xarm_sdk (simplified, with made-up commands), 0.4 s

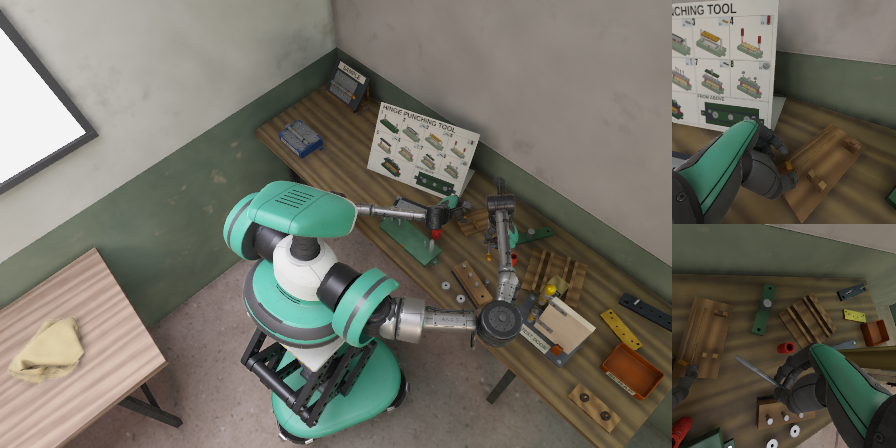R 528 -307 131, -24 37 -90, 47 -77 -44, 3, tips 15 38 124, 24 56 125, 5 56 125, -10 43 56, -22 42 51. L 625 -166 36, 35 -43 -83, -77 -63 0, 17, tips 15 -25 124, 15 -69 125, 7 -44 75, -10 -40 66, -22 -39 60. Base. Camera -232 -519 1402, 35 42 -84, 65 -75 -11
right.set_servo_cartesian([527.7, -306.9, 131.1, -154.0, 0.7, 31.8])
right.set_gripper_position(25)
right.move_thumb(15.2, 37.9, 124.4)
right.move_index(24.0, 55.7, 125.3)
right.move_middle(5.2, 55.8, 125.1)
right.move_ring(-10.3, 43.1, 56.0)
right.move_little(-22.1, 42.1, 50.9)
left.set_servo_cartesian([625.5, -166.4, 36.3, 180.0, -33.8, -50.7])
left.set_gripper_position(148)
left.move_thumb(15.2, -24.7, 124.3)
left.move_index(15.0, -68.9, 125.3)
left.move_middle(6.5, -43.9, 74.6)
left.move_ring(-9.7, -40.2, 66.3)
left.move_little(-21.6, -38.8, 59.9)
base.move(0.0, 0.0, 0.0)

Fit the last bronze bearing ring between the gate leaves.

right.set_servo_cartesian([527.4, -306.7, 131.3, -154.0, 0.7, 31.8])
right.set_gripper_position(0)
right.move_thumb(18.0, 55.2, 118.2)
right.move_index(21.9, 46.2, 121.7)
right.move_middle(5.1, 46.5, 120.4)
right.move_ring(-10.7, 42.7, 55.6)
right.move_little(-21.7, 42.1, 50.9)
left.set_servo_cartesian([625.5, -165.9, 19.4, 179.9, -33.8, -50.7])
left.set_gripper_position(149)
left.move_thumb(15.2, -24.0, 124.6)
left.move_index(14.8, -68.5, 125.2)
left.move_middle(6.5, -43.9, 74.7)
left.move_ring(-9.8, -40.0, 66.6)
left.move_little(-21.1, -39.3, 59.1)
base.move(0.0, -0.1, 0.0)
